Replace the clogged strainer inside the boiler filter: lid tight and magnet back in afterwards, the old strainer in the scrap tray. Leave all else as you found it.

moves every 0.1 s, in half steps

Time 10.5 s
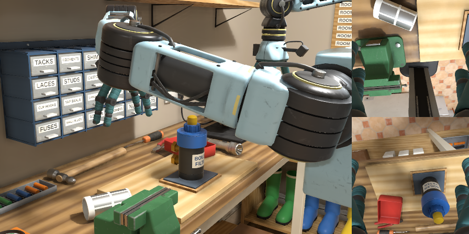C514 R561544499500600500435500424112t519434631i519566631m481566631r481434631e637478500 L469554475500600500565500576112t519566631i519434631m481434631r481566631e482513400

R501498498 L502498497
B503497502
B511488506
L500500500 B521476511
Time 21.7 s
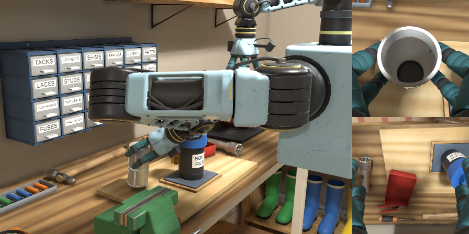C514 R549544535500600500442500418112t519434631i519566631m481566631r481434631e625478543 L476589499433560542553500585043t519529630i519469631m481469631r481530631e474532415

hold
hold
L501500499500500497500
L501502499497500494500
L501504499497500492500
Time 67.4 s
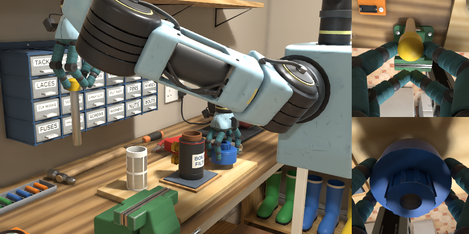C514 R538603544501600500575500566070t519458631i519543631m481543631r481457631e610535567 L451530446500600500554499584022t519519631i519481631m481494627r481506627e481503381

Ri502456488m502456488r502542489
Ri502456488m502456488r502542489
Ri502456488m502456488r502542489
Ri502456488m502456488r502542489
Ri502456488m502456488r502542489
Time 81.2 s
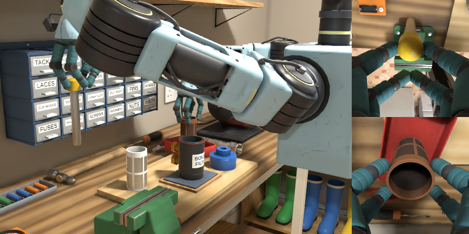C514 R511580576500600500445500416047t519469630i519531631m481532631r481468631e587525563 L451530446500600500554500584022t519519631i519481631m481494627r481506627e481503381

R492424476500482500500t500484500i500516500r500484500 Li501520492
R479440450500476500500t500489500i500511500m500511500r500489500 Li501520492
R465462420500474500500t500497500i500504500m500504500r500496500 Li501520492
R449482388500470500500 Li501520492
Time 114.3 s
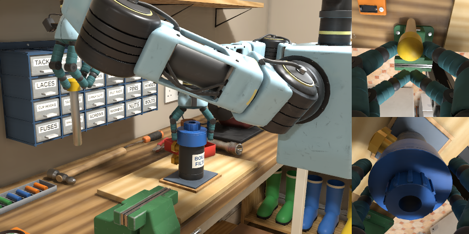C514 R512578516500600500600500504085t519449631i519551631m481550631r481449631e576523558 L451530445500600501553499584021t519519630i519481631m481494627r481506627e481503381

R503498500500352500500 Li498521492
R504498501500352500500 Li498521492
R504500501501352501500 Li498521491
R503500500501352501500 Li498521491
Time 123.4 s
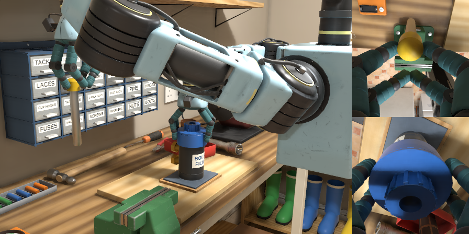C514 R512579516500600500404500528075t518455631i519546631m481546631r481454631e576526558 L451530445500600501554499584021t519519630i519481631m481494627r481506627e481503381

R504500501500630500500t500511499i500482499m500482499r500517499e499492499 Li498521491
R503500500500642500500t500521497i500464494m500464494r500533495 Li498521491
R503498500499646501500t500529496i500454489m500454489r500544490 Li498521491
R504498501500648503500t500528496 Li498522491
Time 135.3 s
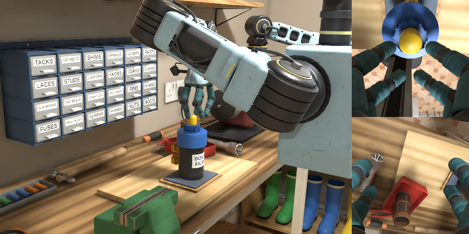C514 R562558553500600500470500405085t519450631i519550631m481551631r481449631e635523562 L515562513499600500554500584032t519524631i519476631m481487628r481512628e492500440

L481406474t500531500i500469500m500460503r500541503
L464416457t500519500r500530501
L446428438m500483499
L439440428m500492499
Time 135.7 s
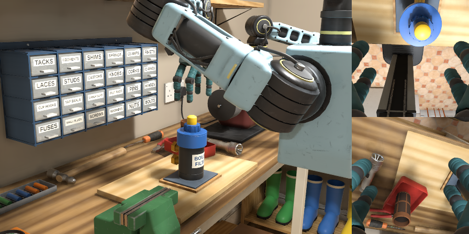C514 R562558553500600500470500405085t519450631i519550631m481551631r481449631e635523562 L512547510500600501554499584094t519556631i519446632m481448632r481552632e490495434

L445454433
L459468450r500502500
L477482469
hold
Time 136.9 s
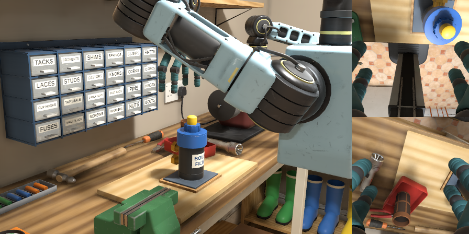C514 R562558553500600500470500405085t519450631i519550631m481551631r481449631e635523562 L502540499500600500554500584097t519557631i519443631m481443631r481558631e486494424

hold
hold
hold
hold
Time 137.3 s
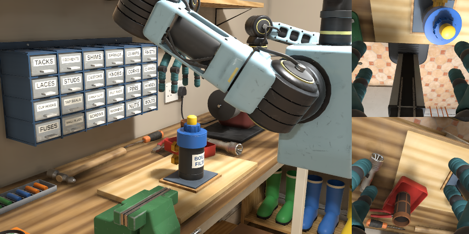C514 R562558553500600500470500405085t519450631i519550631m481551631r481449631e635523562 L502540499500600500554500584097t519557631i519443631m481443631r481558631e486494424

done
